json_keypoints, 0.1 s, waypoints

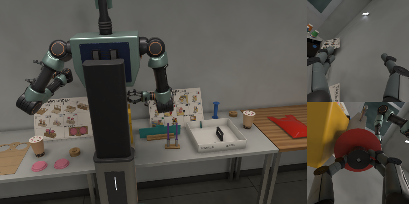R 345 -55 1088, -12 99 2, -46 -8 88, 42, tips 0 -29 145, 12 29 146, -12 30 146. L 333 534 1303, 22 97 10, 66 -22 72, 115, tips 0 67 145, 12 -65 147, -12 -65 147. Base. Camera -1207 -199 1760, 91 -1 -42, -3 -100 -3
{"right": {"points": [359.2, -174.1, 1085.2, 359.1, -52.6, 1060.8, 330.8, -57.3, 1115.4], "thumb": [0.0, -29.0, 144.6], "index": [11.5, 29.4, 146.4], "middle": [-11.5, 30.0, 146.2]}, "left": {"points": [306.8, 417.6, 1290.9, 377.1, 519.4, 1351.2, 288.8, 548.9, 1253.8], "thumb": [0.0, 66.7, 145.4], "index": [11.5, -65.4, 146.7], "middle": [-11.5, -64.8, 146.6]}, "base": [0.0, 0.0, 0.000]}

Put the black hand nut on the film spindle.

{"right": {"points": [354.6, -173.9, 1083.4, 336.5, -54.5, 1064.4, 347.5, -54.8, 1110.4], "thumb": [0.0, 0.0, 133.6], "index": [11.5, 3.4, 137.3], "middle": [-11.5, 5.0, 138.2]}, "left": {"points": [306.7, 417.4, 1291.1, 377.2, 519.2, 1351.4, 288.6, 548.7, 1253.8], "thumb": [0.0, 66.3, 145.3], "index": [11.5, -65.4, 146.5], "middle": [-11.5, -66.1, 146.4]}, "base": [0.0, 0.1, 0.000]}
